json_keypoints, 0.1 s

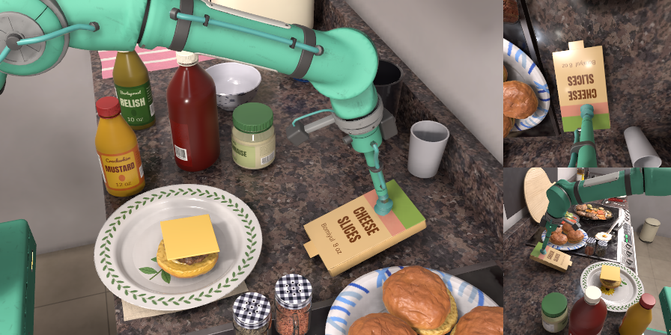R 786 -62 50, 33 -4 -94, -8 99 -7, 40. Camera 415 -636 704, 18 74 -65, 97 -26 -2
{"arm": {"points": [746.4, -57.1, 163.5, 788.0, -91.9, 52.4, 783.1, -32.3, 48.1]}}

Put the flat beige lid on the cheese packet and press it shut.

{"arm": {"points": [727.2, -36.2, 157.3, 763.8, -67.1, 43.2, 759.3, -7.3, 41.4]}}
